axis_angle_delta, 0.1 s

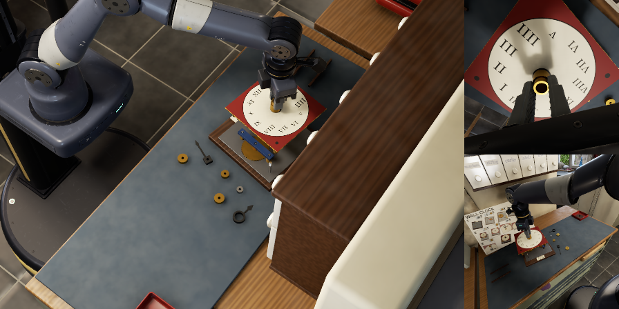R 560 235 167, 0 1 -100, 78 -62 0, 19. Base. Camera 991 -561 1478, -28 41 -87, 81 59 1

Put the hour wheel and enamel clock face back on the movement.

position: 0.3 -2.1 -0.7; rotation: -0.96 -0.13 -0.26 0.2; gripper: 0.9
base: 0.0 0.0 0.0
